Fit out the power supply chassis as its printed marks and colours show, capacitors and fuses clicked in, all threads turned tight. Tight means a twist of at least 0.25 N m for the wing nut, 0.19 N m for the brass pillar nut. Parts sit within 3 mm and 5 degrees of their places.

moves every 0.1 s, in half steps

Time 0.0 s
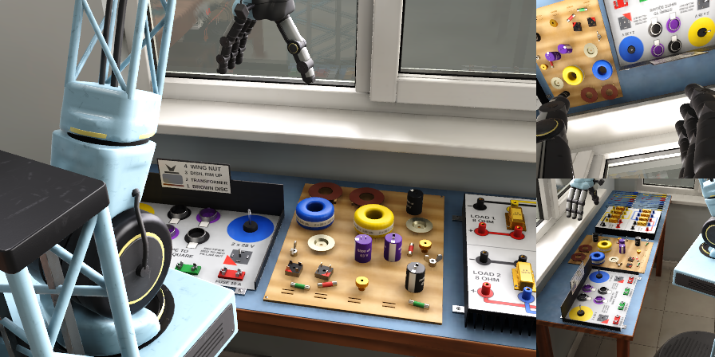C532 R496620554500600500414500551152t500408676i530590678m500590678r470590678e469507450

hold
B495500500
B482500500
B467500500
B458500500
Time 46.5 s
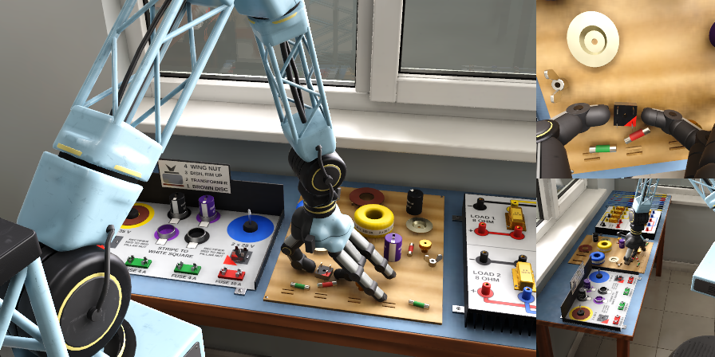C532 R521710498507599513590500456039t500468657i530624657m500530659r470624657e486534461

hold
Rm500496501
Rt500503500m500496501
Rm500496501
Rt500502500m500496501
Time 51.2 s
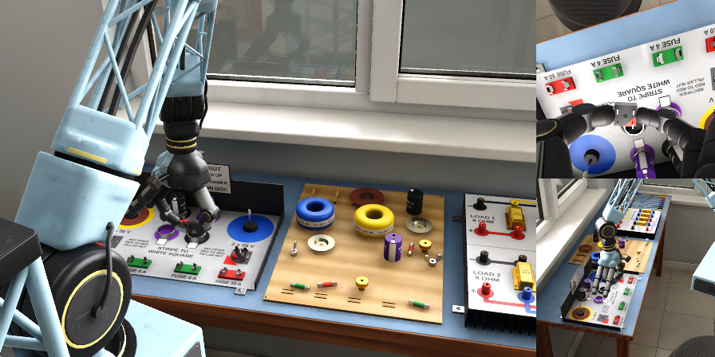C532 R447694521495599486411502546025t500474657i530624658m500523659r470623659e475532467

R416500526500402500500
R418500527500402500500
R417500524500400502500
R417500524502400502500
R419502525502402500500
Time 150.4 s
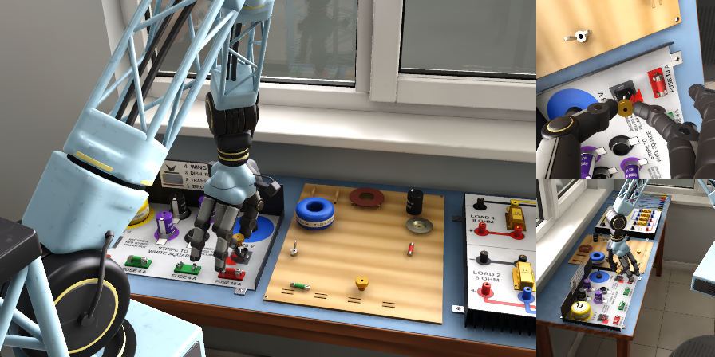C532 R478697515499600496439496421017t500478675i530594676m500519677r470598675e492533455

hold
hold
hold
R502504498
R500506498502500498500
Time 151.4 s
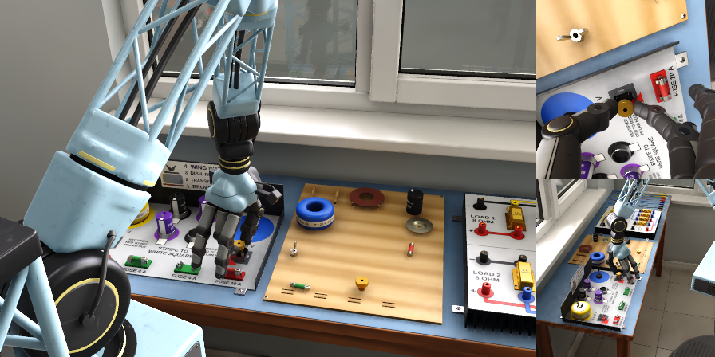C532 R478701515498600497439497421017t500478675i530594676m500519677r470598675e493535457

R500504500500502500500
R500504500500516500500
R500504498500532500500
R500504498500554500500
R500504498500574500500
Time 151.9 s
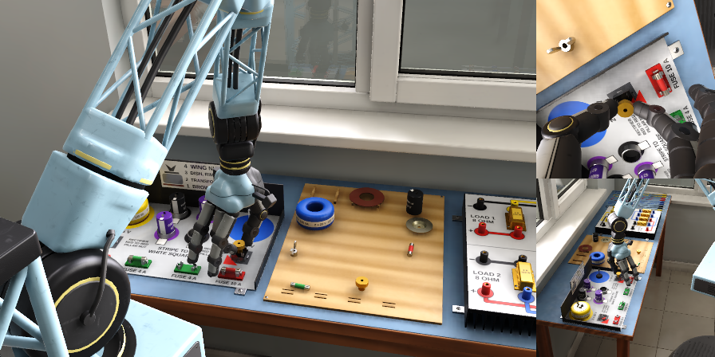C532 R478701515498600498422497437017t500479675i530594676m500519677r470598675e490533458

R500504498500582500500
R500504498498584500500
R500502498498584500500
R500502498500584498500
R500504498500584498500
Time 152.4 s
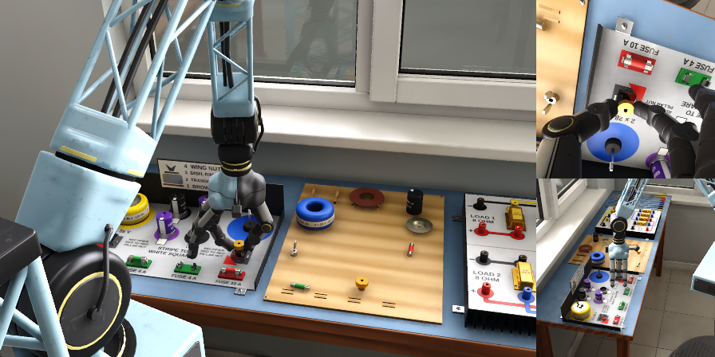C532 R478701515497600500401497510017t500479675i530594676m500519677r470598675e480530461

R500502498500578500500
R500498498500548500500
R500494498500518500500
R500494498
hold
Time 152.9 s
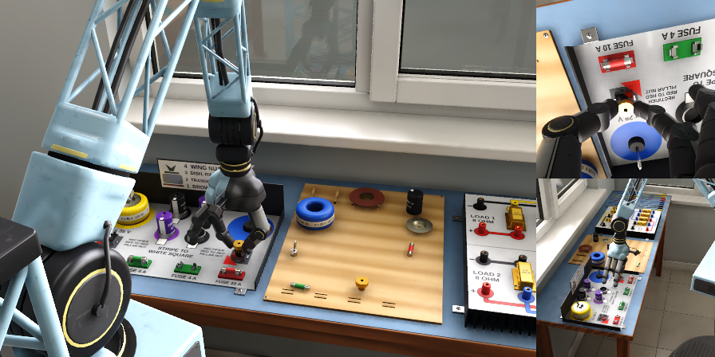C532 R478701515497600502411496546017t500479675i530594676m500519678r470598675e475529462

hold
R500498500t500508497m500485494
Rt500499500m500499500
Rm500501500
R498498498
R482492496502500504500t500499500m500500499
R464486494505500511500i500502499m500501500r500502499
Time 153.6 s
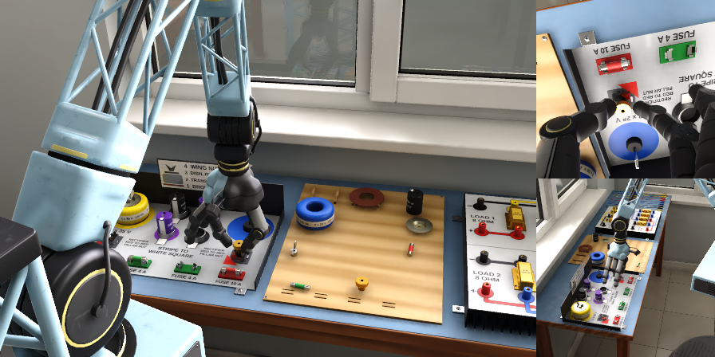C532 R476700514495600503412494546025t500473676i530594676m500521678r470598675e475528461

R458490495t500497499i500506498m500506500r500505497
R460496501t500499498i500517491r500514491
R464500516t500500499i500520489r500519487
R473500525t500501499i500519488r500516489
R488500535i500514490r500513490
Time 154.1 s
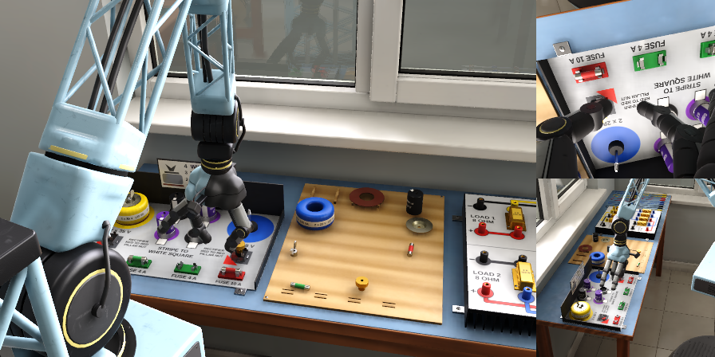C532 R466699516493600503412492547033t500470675i530617663m500527678r470617663e473527461

R499502540t500501500i500509493r500508494
R518502536i500505495r500505496
R527500525r500503498
R533500512i500503497
R536502498t500495502e519504494
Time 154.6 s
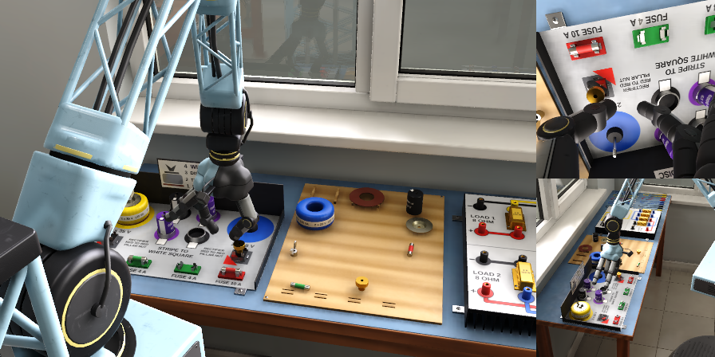C532 R471699524492600504412492546028t500476674i530620661m500527678r470624658e475530463

R534502482t500492502i500505496e515500490
R526502471t500490503i500505496
R513504461t500488503i500503497
R497506459t500489503i500501499
R484506468t500492502
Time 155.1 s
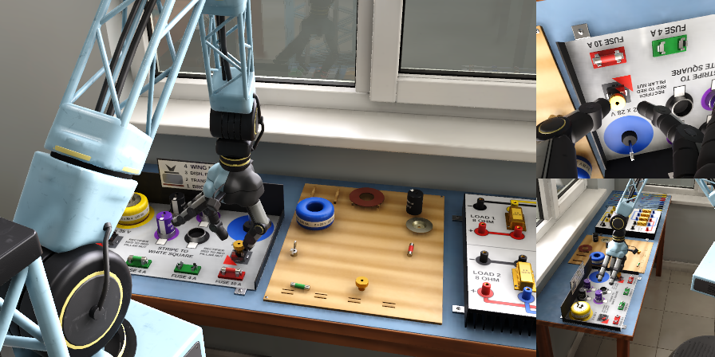C532 R475698516493600504412492546038t500465677i530623659m500527678r470624657e478528460

R477504475i500503497
R473500487t500500501i500502498
R470500496t500502500
R470500513t500504500i500503497
R475500523t500506499
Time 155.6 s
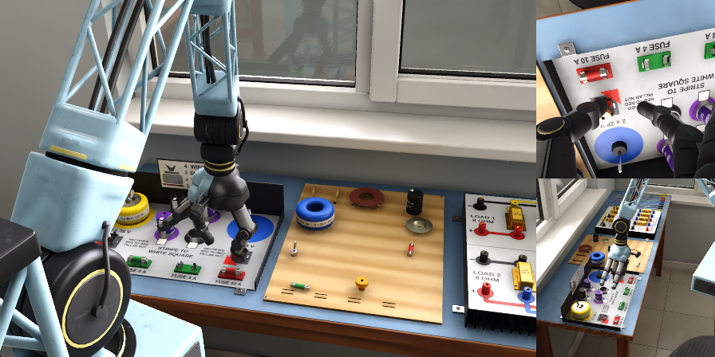C532 R468699515493600503412492547041t500462678i530622659m500527678r470624657e474527461

R486500535t500508499
R501500542t500509498
R519498543
R532500534t500503499
R535502512t500499500
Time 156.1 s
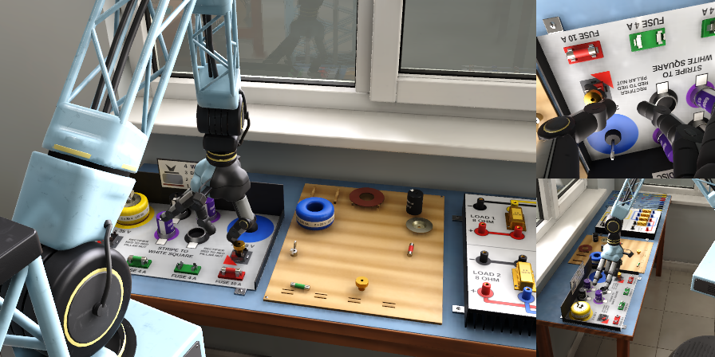C532 R470699523492600504412492546028t500475675i530622659m500527678r470624657e474529464

R534502498t500497501
R532500484t500495502
R526500471t500492502
R513502461t500489503
R499506458t500488503
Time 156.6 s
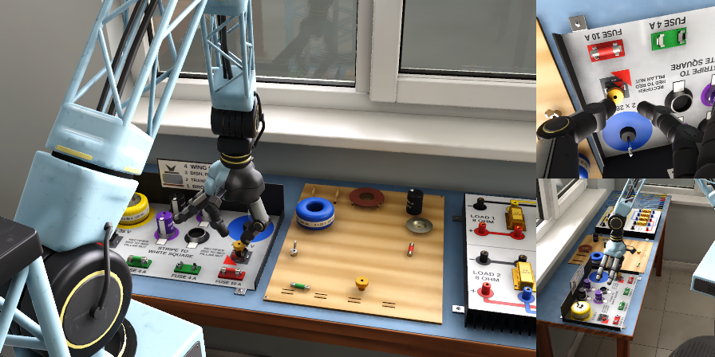C532 R476698519493600504411492546031t500473675i530622659m500527678r470624657e478529460

R484506464t500490503
R475506473
R469504486
R468500498t500501500
R471500511t500503499
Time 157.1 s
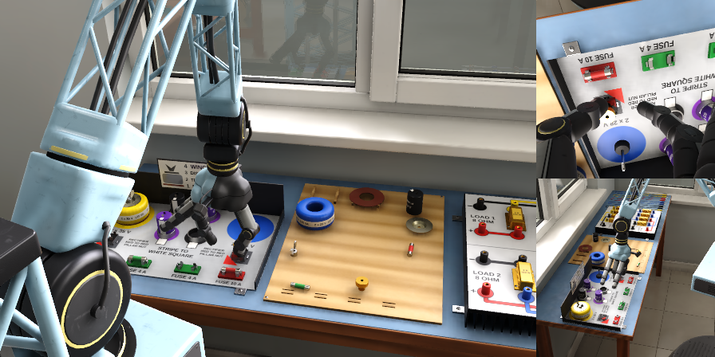C532 R469699514493600504412492546041t500462678i530622659m500527678r470624657e475527460

R475500523t500505499
R486500535t500507498
R501500542t500508498
R521500543t500505499
R531500528
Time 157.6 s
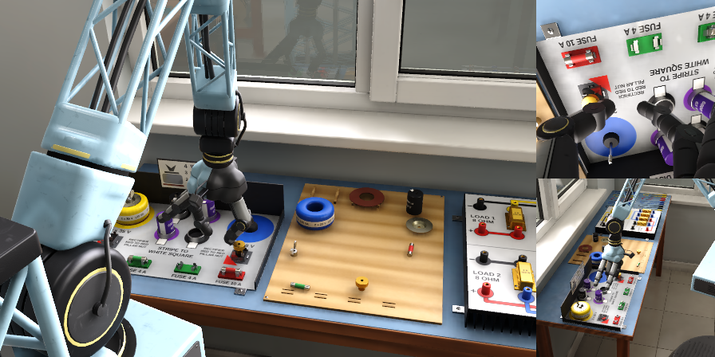C532 R468699522492600503412492547030t500474675i530622659m500527678r470624657e473529463

R535500510
R536500498t500496501
R532500484
R526500471t500492502
R513502461t500490503
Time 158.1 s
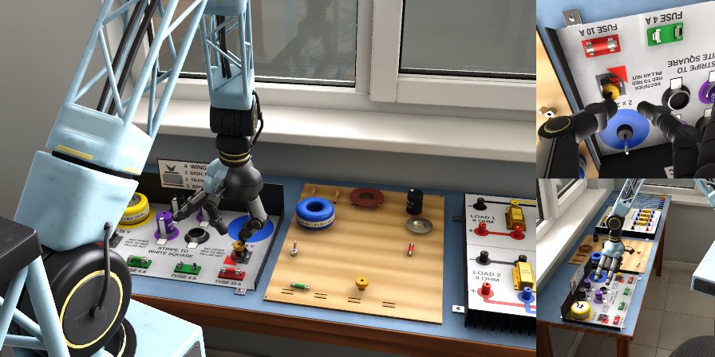C532 R476698521493600504411491546029t500475674i530622659m500527678r470624657e478529461

R499504458t500489503
R486504466t500491502
R477506475
R471504487t500498501
R468500496t500501500
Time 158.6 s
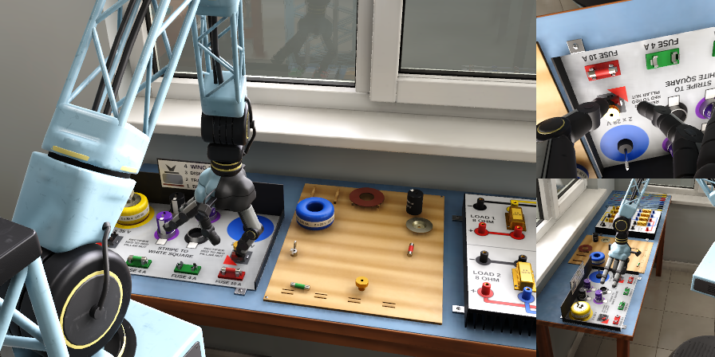C532 R471699514493600504412492546040t500463677i530622659m500527678r470624657e476527459

R471500511t500503500
R475500523t500505499
R486500533t500506499
R501500542t500507499
R519500543t500505499e509514511
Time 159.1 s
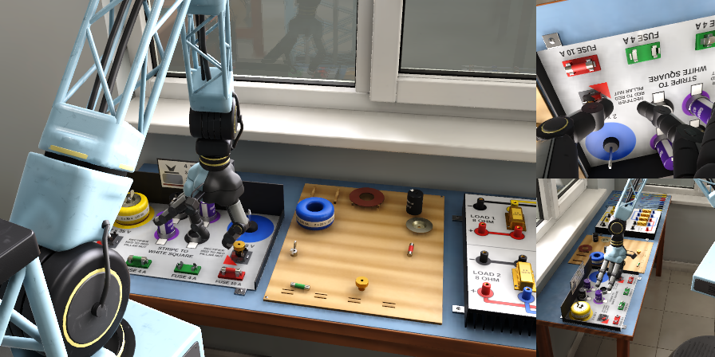C532 R466699521492600504412492547032t500472676i530623659m500527678r470624657e472528463

R533500530e515512506
R535500510e520508498
R536500498t500497501e523504493
R534500484t500493502e520500486
R528500471t500490503e514496484
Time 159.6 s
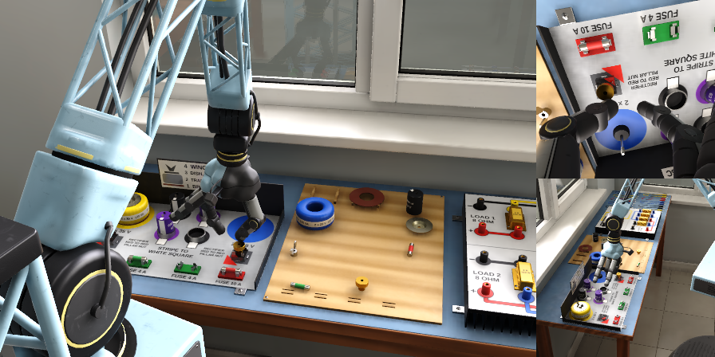C532 R475698522492600504412491546026t500478674i530623659m500527678r470624657e477530462

R513500461t500489503e506492485
R501504460t500488503e501492488
R495504475t500491502e501496494
Re502502500
Rt500498500
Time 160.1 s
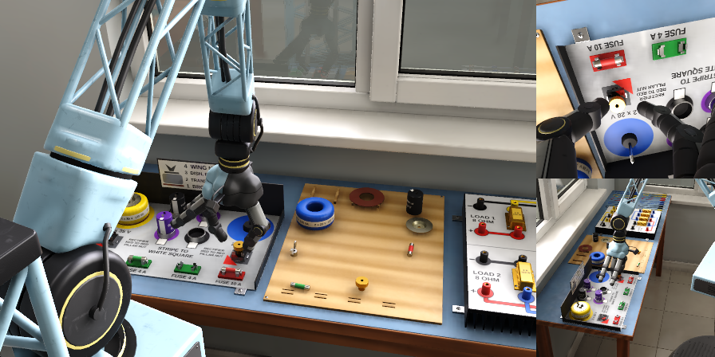C532 R475699516493600504412492546039t500464677i530623659m500527678r470624657e478528459

Rt500501500
R500500498t500502500
R491500491t500503499
R480500484t500504499
R470500484t500505499
R465500492t500505499
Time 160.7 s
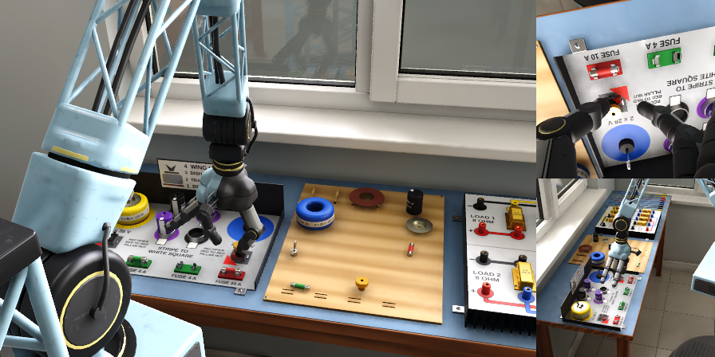C532 R471699513492600504412492546037t500466676i530623659m500527678r470624657e476527459

R465500510t500505499
R471500525t500504499
R484500536
R499500540t500501500
R518500532
